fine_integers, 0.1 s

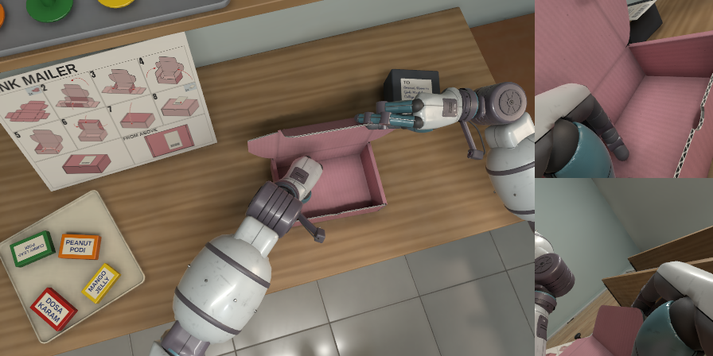R 887 -84 240, 36 81 -46, -13 53 84, 33, tips 27 22 153, 21 98 155, 8 54 93. L 841 56 23, 2 -1 -100, -72 69 -2, 12, tips 22 -35 153, 23 -80 155, 9 -54 93. Camera 619 225 1007, 26 -10 -96, -29 -96 2
88678,-8351,23981,853,23956,13575,3337,2678,2233,15298,2088,9784,15480,833,5436,9298,84069,5588,2342,-12234,28797,-202,1216,2184,-3451,15275,2311,-7978,15487,880,-5438,9278

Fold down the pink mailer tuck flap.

88265,-7901,21991,-1248,22991,12159,3413,1721,2027,15299,2135,9576,15495,831,5449,9314,84068,5594,746,-12238,28868,-40,1166,2184,-3701,15275,2215,-8285,15508,846,-5458,9240
